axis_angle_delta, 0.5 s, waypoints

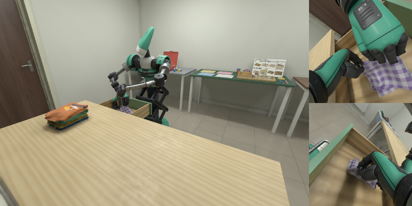R 456 -5 732, 0 8 -100, 6 99 8, 0, tips 16 45 122, 21 57 125, 4 55 124, -13 51 122, -27 53 110. L 564 -2 731, -1 8 -100, -5 100 8, 0, tips 16 -43 122, 20 -58 125, 4 -58 125, -13 -52 121, -27 -54 109. Base. Camera 1412 941 1286, -78 -50 -38, -54 84 -1

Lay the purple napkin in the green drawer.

right position: 0.0 -4.3 -3.8; rotation: 1.00 -0.07 0.02 2.2; thumb: 0.1 1.1 -0.4; index: -0.1 -1.0 -0.4; middle: 0.0 -0.3 -0.2; ring: 0.0 0.1 0.0; little: 0.0 0.0 0.0
left position: 0.0 -4.2 -3.7; rotation: 1.00 -0.06 -0.02 2.3; thumb: 0.1 -1.1 -0.4; index: 0.0 0.9 -0.4; middle: 0.1 0.5 -0.2; ring: 0.0 0.0 0.0; little: 0.0 0.0 0.0
base: 0.0 0.0 0.0
